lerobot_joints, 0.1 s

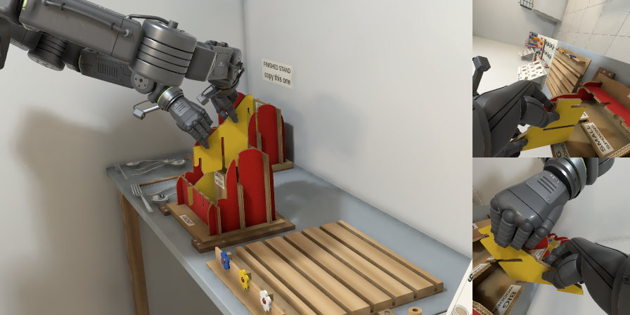R joints 59 39 -77 83 82 -33 -59, 605 -111 243, 48 0 -88, 10 99 6, 0, tips 13 30 104, 23 43 104, 5 43 105, -9 36 47, -18 35 43. L joints 54 15 -84 79 56 -31 -46, 529 -101 193, 53 -11 -84, 18 98 -1, 0, tips 13 -34 104, 13 -46 106, 5 -37 58, -8 -34 52, -17 -33 47. Torso joints 932. Base. Camera -193 -1320 612, 53 79 -31, 82 -57 -6
{"right_j1.pos": 58.7, "right_j2.pos": 39.3, "right_j3.pos": -77.0, "right_j4.pos": 82.8, "right_j5.pos": 81.7, "right_j6.pos": -32.9, "right_j7.pos": -59.1, "right_grip.pos": 0, "right_thumb_x.pos": 13.1, "right_thumb_y.pos": 30.3, "right_thumb_z.pos": 104.1, "right_index_x.pos": 23.0, "right_index_y.pos": 42.8, "right_index_z.pos": 104.4, "right_middle_x.pos": 5.3, "right_middle_y.pos": 42.9, "right_middle_z.pos": 105.1, "right_ring_x.pos": -8.6, "right_ring_y.pos": 36.2, "right_ring_z.pos": 47.1, "right_little_x.pos": -18.3, "right_little_y.pos": 34.8, "right_little_z.pos": 42.8, "left_j1.pos": 54.0, "left_j2.pos": 14.7, "left_j3.pos": -83.8, "left_j4.pos": 78.7, "left_j5.pos": 56.0, "left_j6.pos": -31.4, "left_j7.pos": -46.4, "left_grip.pos": 0, "left_thumb_x.pos": 13.0, "left_thumb_y.pos": -34.5, "left_thumb_z.pos": 104.2, "left_index_x.pos": 13.5, "left_index_y.pos": -46.4, "left_index_z.pos": 105.9, "left_middle_x.pos": 5.4, "left_middle_y.pos": -36.6, "left_middle_z.pos": 57.8, "left_ring_x.pos": -8.4, "left_ring_y.pos": -33.7, "left_ring_z.pos": 52.4, "left_little_x.pos": -17.2, "left_little_y.pos": -32.7, "left_little_z.pos": 47.3, "t1.pos": 932.1, "forward.pos": 0.0, "left.pos": 0.0, "turn_left.pos": 0.0}

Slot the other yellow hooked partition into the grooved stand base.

{"right_j1.pos": 58.7, "right_j2.pos": 38.9, "right_j3.pos": -77.0, "right_j4.pos": 82.0, "right_j5.pos": 83.0, "right_j6.pos": -33.5, "right_j7.pos": -60.7, "right_grip.pos": 0, "right_thumb_x.pos": 15.0, "right_thumb_y.pos": 59.7, "right_thumb_z.pos": 89.0, "right_index_x.pos": 16.4, "right_index_y.pos": 30.3, "right_index_z.pos": 97.9, "right_middle_x.pos": 3.8, "right_middle_y.pos": 29.0, "right_middle_z.pos": 97.1, "right_ring_x.pos": -8.7, "right_ring_y.pos": 36.4, "right_ring_z.pos": 47.0, "right_little_x.pos": -18.0, "right_little_y.pos": 34.8, "right_little_z.pos": 42.7, "left_j1.pos": 54.0, "left_j2.pos": 14.5, "left_j3.pos": -83.8, "left_j4.pos": 78.2, "left_j5.pos": 56.5, "left_j6.pos": -31.5, "left_j7.pos": -46.5, "left_grip.pos": 0, "left_thumb_x.pos": 16.7, "left_thumb_y.pos": -64.1, "left_thumb_z.pos": 87.6, "left_index_x.pos": 20.8, "left_index_y.pos": -14.4, "left_index_z.pos": 87.8, "left_middle_x.pos": 5.4, "left_middle_y.pos": -36.6, "left_middle_z.pos": 56.1, "left_ring_x.pos": -8.4, "left_ring_y.pos": -33.7, "left_ring_z.pos": 51.3, "left_little_x.pos": -17.3, "left_little_y.pos": -32.6, "left_little_z.pos": 45.7, "t1.pos": 932.1, "forward.pos": 0.0, "left.pos": 0.0, "turn_left.pos": 0.0}
